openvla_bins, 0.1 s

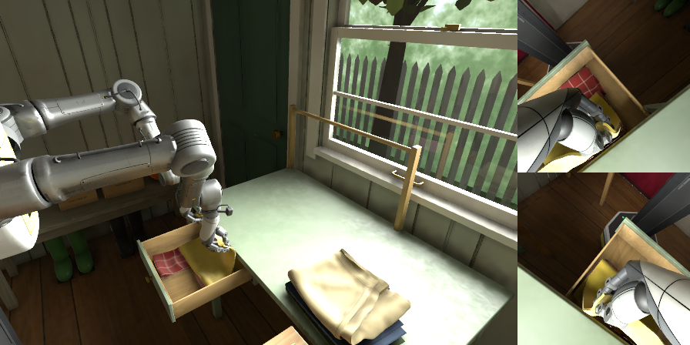R -118 262 1129, 50 53 68, -63 76 -13, 0, tips 19 50 132, 27 61 136, 7 60 136, -11 53 132. L -237 178 1293, 54 56 63, 68 -73 7, 0, tips 19 -50 132, 28 -62 136, 6 -60 136, -11 -53 132. Base. Camera 1598, -2 -89 -46

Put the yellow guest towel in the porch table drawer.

124 133 128 129 129 127 0 128 128 128 128 128 128 128 128 128 128 128 128 124 132 128 128 129 126 0 128 128 128 128 128 128 128 128 128 128 128 128 128 128 128
